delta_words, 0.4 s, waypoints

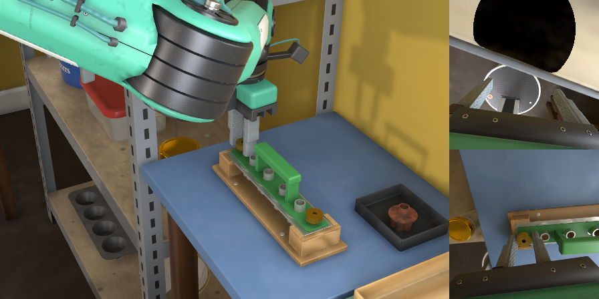R 31 606 950, 0 100 0, 54 0 -84, 28. L -253 509 1043, 0 100 0, 62 0 -78, 110. Base. Camera 666, 0 55 84, 100 0 0

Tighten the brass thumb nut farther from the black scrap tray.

R right 1 ccw 25 close 11 L right 0 tipaway 0
